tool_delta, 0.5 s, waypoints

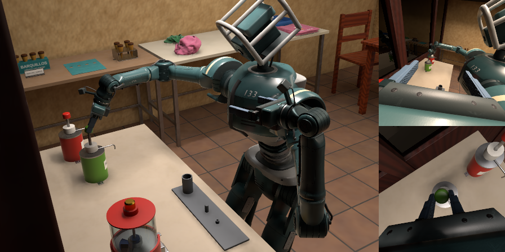R -445 713 1466, -49 87 -7, -15 0 99, 33. L 142 451 1027, -66 7 75, 75 8 66, 110. Base. Camera 1751, -2 44 90, 100 5 0

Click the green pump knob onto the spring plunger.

R498500507500501500492 L500500500 B500500500
